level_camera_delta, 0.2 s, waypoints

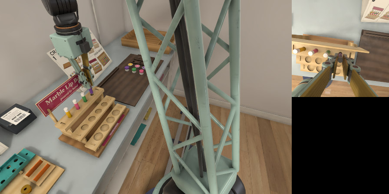R -278 431 545, 0 100 0, 38 0 93, 14. Base. Head -38 44. Camera 1443, 0 70 72, 100 0 0

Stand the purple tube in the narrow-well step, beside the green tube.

R500502501500500500486 B500500500
